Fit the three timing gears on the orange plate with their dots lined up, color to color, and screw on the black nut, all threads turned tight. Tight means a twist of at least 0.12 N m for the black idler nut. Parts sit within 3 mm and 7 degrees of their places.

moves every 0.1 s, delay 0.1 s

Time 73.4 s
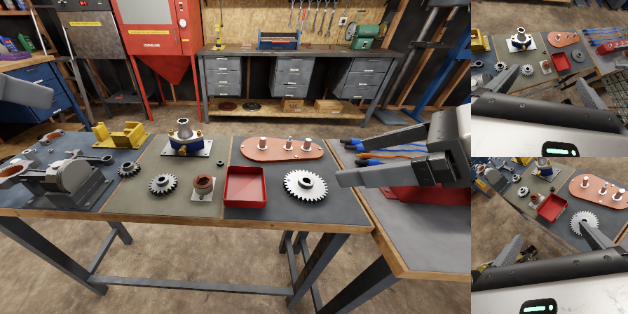C539 R539546303443566549569506572110e622551248 L439521301548561563583490446110e368542250 E506539

hold
B501500504
B505500516
B509500532
B514501546
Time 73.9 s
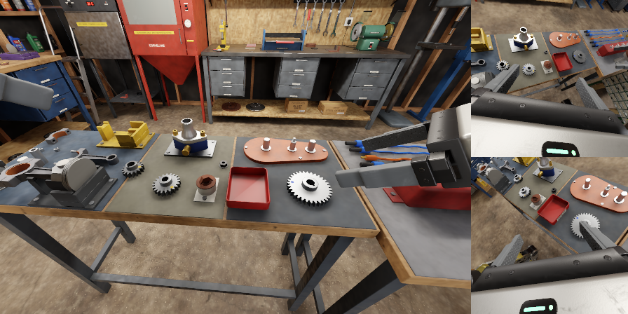C539 R539546303443566549569506572110e622551246 L439521301548561563583490446110e368542251 E506539

R499500501 L499500500 B517501557
B519501564
B520501568
B520501568
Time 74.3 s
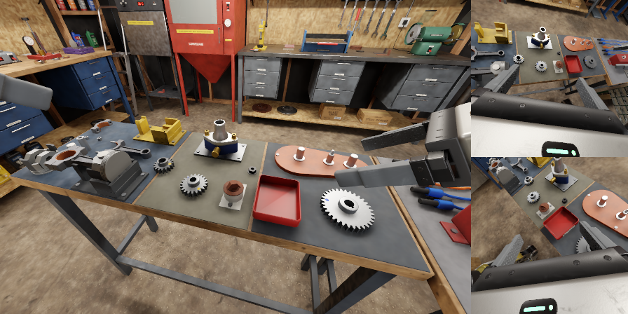C539 R539546303443566549569506572110e622551243 L439521301548561563583490446110e369542252 E506539

B518501564
B516501555
B513501544
B509501531
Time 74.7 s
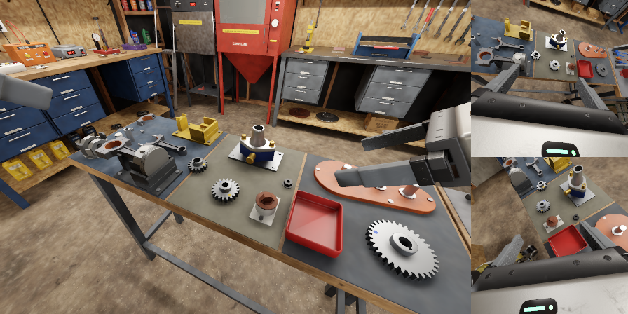C539 R539546303443566549569506572110e622552245 L439521301548561563583490446110e369542251 E506539

R500500499 B504500516
R501500498 L501500500
hold
R500500500
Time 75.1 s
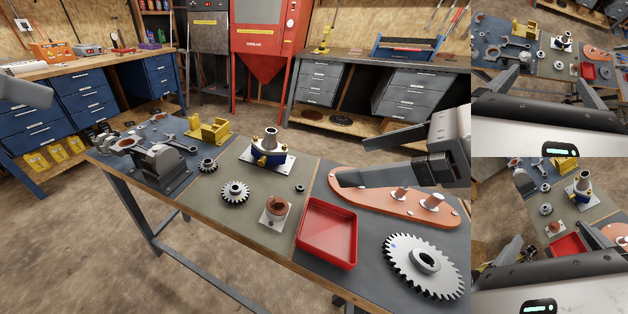C539 R539546303443566549569506572110e622551247 L439521301548561563583490446110e368542250 E506539

hold
hold
hold
E490499
E469497
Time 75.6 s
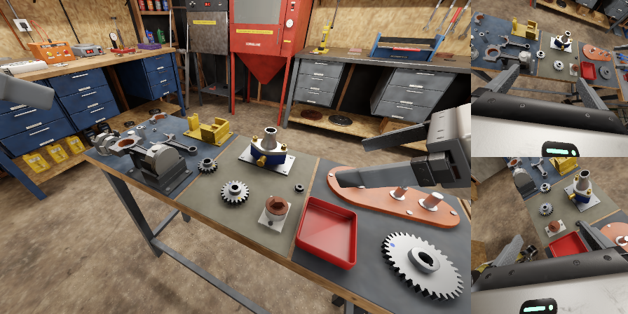C539 R539546303443566549569506572110e622551248 L439521301548561563583490446110e368542250 E505539

E449495
E444495
E459496
hold
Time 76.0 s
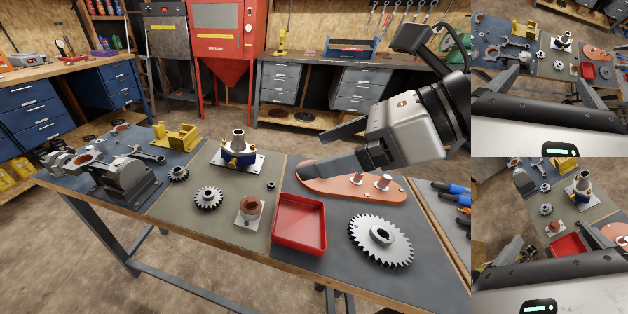C538 R523546309434566537553506584110e616552272 L426521288535561571592490463110e366543224 E494537

hold
hold
hold
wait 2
R493503504500498500500
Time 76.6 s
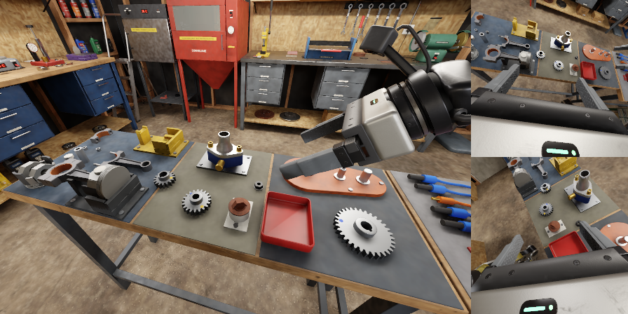C537 R519546311433566533549506587110e613552278 L423522284531561573594490468110e367543218 E491537

R483507509500495500460
R470513516501491500460
R458518522501488499460
R452520525501487499480
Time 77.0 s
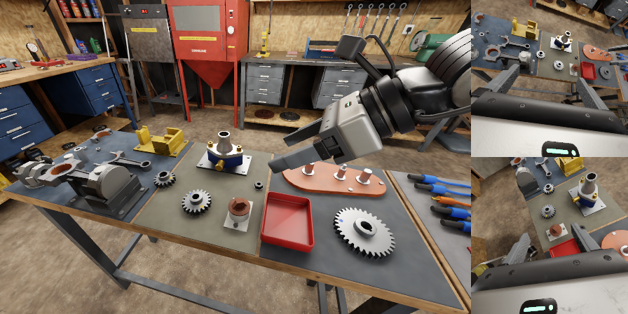C537 R509551316430566526540506592057e601559290 L423522284531561573594490468110e367543218 E491537

R450521526501486500500
R449521526502485500500
R449521527502485500500
R449521527502486500500
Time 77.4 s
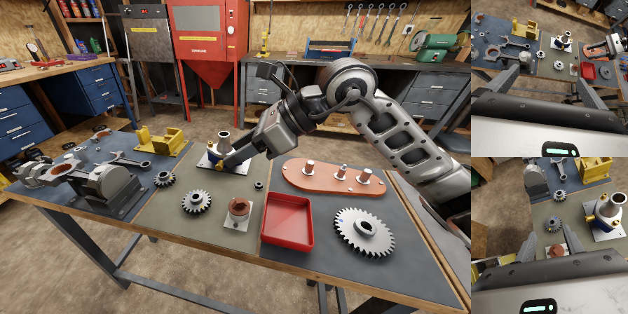C537 R490559325426566513521504598050e586564300 L423522284531561573594490468110e367543217 E491537

R449521527501486500500
R450520527501485500500
R450520527502485500500
R453519526502487501500
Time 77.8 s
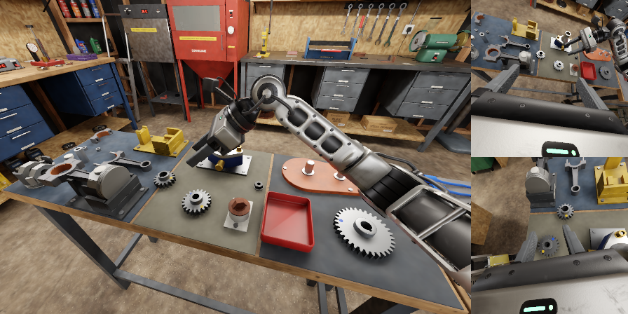C537 R464569338426567495495502600050e557564309 L423522284531561573594490468110e367543217 E491537

R457518524501488501500
R464517521501490500500
R471515517502492500500
R480511512501495501500
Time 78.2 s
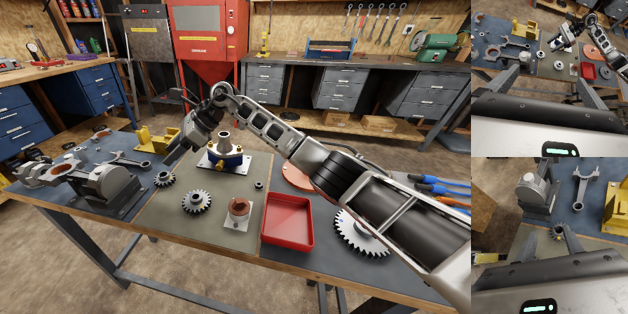C537 R446577348428567482477501597050e535557310 L423522284531561573594490468110e367543217 E491537

R489507507500497501500
R496503504
hold
hold
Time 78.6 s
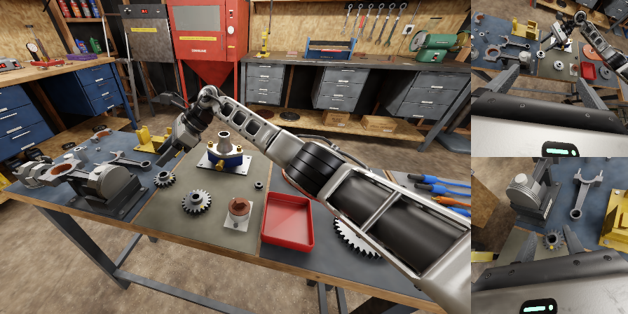C537 R442580350428567479473500596050e530555309 L423522284531561573594490468110e367543218 E491537

hold
R497511498
R494522496501500500500
R494526496
